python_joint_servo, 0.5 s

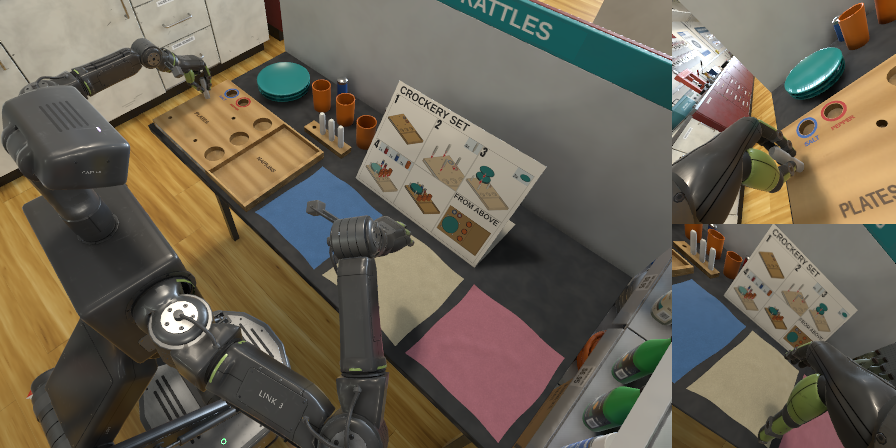R joints 82 74 -56 125 -100 85 -140, 419 -284 1001, -1 0 -100, 99 16 -1, 96, tips 15 -12 123, 21 106 124, 4 106 125, -13 107 122, -28 104 102. L joints 16 87 -18 82 85 -43 2, 483 595 870, 13 3 -99, -98 -14 -13, 4, tips 20 -39 123, 27 -58 126, 4 -57 125, -10 -44 55, -22 -42 50. Torso joints 324. Base. Camera 68 -571 1753, 37 44 -82, 76 -65 0
right.servo_j([1.432, 1.289, -0.971, 2.176, -1.744, 1.489, -2.450])
right.gripper.move(0.096)
right.move_thumb(0.015, -0.012, 0.123)
right.move_index(0.021, 0.106, 0.124)
right.move_middle(0.004, 0.106, 0.125)
right.move_ring(-0.013, 0.107, 0.122)
right.move_little(-0.028, 0.104, 0.102)
left.servo_j([0.281, 1.512, -0.316, 1.439, 1.478, -0.754, 0.040])
left.gripper.move(0.004)
left.move_thumb(0.020, -0.039, 0.123)
left.move_index(0.027, -0.058, 0.126)
left.move_middle(0.004, -0.057, 0.125)
left.move_ring(-0.010, -0.044, 0.055)
left.move_little(-0.022, -0.042, 0.050)
torso.move(0.324)
base.move(0.000, 0.000, 0.000)

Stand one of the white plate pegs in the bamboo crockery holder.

left.servo_j([0.287, 1.515, -0.313, 1.440, 1.481, -0.764, 0.039])
left.gripper.move(0.000)
left.move_thumb(0.019, -0.065, 0.111)
left.move_index(0.021, -0.040, 0.119)
left.move_middle(0.005, -0.042, 0.117)
left.move_ring(-0.010, -0.044, 0.056)
left.move_little(-0.021, -0.041, 0.051)
